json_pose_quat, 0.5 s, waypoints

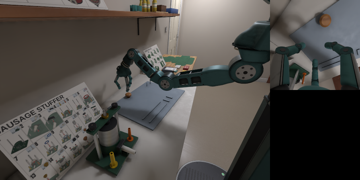R 689 -12 998, 0 1 -100, -94 -33 0, 64, tips 0 -40 153, 35 20 153, -35 20 152. Base. Camera 238 673 1414, 42 -77 -47, -89 -46 -5
{"arm": {"position": [0.689, -0.012, 0.998], "rotation": [0.001, -0.816, 0.578, 0.003], "gripper": 0.064, "thumb": [0.000, -0.040, 0.153], "index": [0.035, 0.020, 0.153], "middle": [-0.035, 0.020, 0.152]}, "base": [0.000, 0.000, 0.000]}

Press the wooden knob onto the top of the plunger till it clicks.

{"arm": {"position": [0.725, -0.099, 0.928], "rotation": [0.001, -0.747, 0.665, 0.002]}, "base": [0.000, 0.000, 0.001]}
